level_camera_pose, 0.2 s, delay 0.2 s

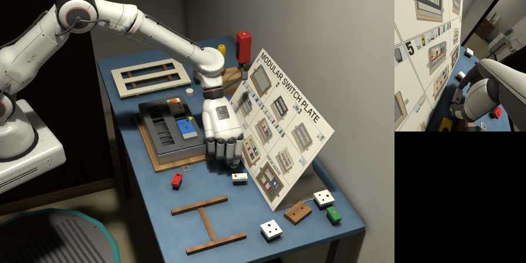R 91 1117 1114, 1 100 -4, 31 -4 -95, 28, tips 21 32 177, 22 102 178, 9 62 106, -14 57 94, -31 56 84. Base. Camera 1155, 0 67 74, 100 1 0
R523779529501600496531496405028t500500500i500500500m500500500r500500500l500500500 B500500500

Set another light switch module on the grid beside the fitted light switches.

R523779528502600496531496405009t500508500i500492500r500500499
